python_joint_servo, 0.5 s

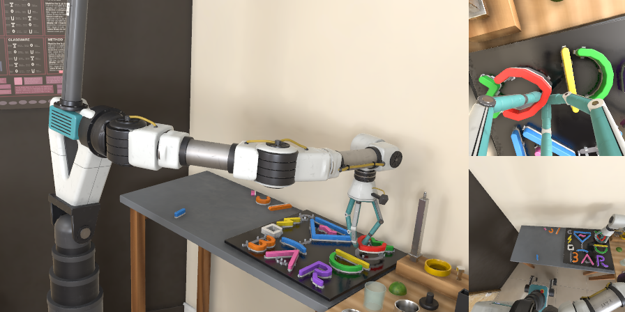R joints 96 66 -95 57 -88 85 34, 598 -578 51, 1 -1 -100, -72 70 -1, 6, tips 0 -16 199, 5 3 198, -6 3 198. Torso joints 266. Base. Camera -766 -1399 833, 67 66 -32, 71 -70 5
arm.servo_j([1.684, 1.159, -1.653, 0.989, -1.542, 1.489, 0.598])
arm.gripper.move(0.006)
arm.move_thumb(0.000, -0.016, 0.199)
arm.move_index(0.005, 0.003, 0.198)
arm.move_middle(-0.006, 0.003, 0.198)
torso.move(0.266)
base.move(0.000, 0.000, 0.000)

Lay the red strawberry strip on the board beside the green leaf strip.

arm.servo_j([1.653, 1.186, -1.655, 1.045, -1.555, 1.429, 0.582])
arm.gripper.move(0.008)
arm.move_thumb(0.000, 0.005, 0.192)
arm.move_index(-0.007, -0.016, 0.190)
arm.move_middle(0.003, -0.009, 0.193)
